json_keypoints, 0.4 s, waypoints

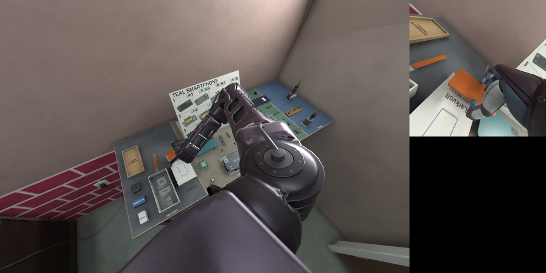R 436 -175 63, 10 -1 -100, 97 -23 10, 26, tips 13 13 91, 13 67 92, 6 37 54, -8 35 48, -18 34 44. Base. Camera 101 -52 708, 40 -38 -84, -69 -72 0
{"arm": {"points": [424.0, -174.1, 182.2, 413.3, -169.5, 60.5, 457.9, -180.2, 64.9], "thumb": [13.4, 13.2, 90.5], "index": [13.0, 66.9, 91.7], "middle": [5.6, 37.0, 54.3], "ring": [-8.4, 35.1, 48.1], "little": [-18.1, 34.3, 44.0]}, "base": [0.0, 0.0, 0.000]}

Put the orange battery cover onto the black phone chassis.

{"arm": {"points": [413.8, -173.4, 185.2, 398.7, -171.0, 65.2, 429.6, -175.5, 65.2], "thumb": [13.0, 16.2, 89.8], "index": [13.4, 62.2, 90.9], "middle": [5.6, 37.0, 55.0], "ring": [-8.8, 34.5, 48.5], "little": [-17.5, 33.6, 43.9]}, "base": [0.0, -0.1, 0.000]}
